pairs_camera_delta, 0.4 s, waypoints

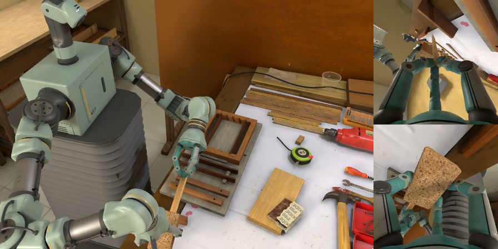R -79 291 885, 12 45 89, -96 -17 22, 56, tips 0 -53 146, 20 19 144, -21 19 143. L -7 157 1012, -25 90 -35, 52 43 74, 2, tips 0 12 146, 6 -5 144, -5 -6 145. Base. Camera 911, -1 -76 -65

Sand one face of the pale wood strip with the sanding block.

R: position x=+1 y=+4 z=+13 rotation rx=+0.0 ry=+0.0 rz=+0.0 grip=-15 thumb thumb_x=+0 thumb_y=+22 thumb_z=-3 index index_x=-7 index_y=-13 index_z=-4 middle middle_x=+6 middle_y=-11 middle_z=-3 | L: position x=+0 y=+7 z=+7 rotation rx=+6.4 ry=-22.3 rz=+8.3 grip=-2 thumb thumb_x=+0 thumb_y=-16 thumb_z=-8 index index_x=-13 index_y=+10 index_z=-9 middle middle_x=+14 middle_y=+11 middle_z=-10 | base forward=+0 left=+0 turn_left=+0.0
